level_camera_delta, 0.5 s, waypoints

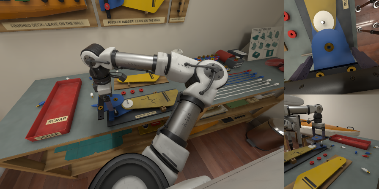R -160 363 324, 0 100 0, 28 0 -96, 103. Base. Camera 474, 0 71 71, 100 0 0

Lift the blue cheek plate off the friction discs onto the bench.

R396505462500500501490 B500500500
